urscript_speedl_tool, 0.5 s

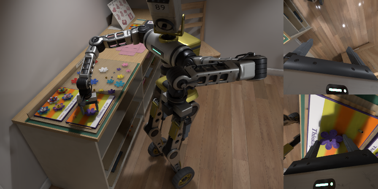R -354 902 961, 0 100 -1, -97 0 -23, 75. L 96 600 554, 0 100 0, 52 0 -86, 110. Base. Camera 949, -3 63 77, 100 4 0

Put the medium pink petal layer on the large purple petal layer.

speedl(in_tool([0.001, -0.001, 0.012, 0.00, 0.00, 0.00]), a=5) # right
rq_move(64) # right
speedl(in_tool([0.000, 0.000, 0.000, 0.00, 0.00, 0.00]), a=5) # left
rq_move(0) # left
set_base([0.000, 0.000, 0.000])
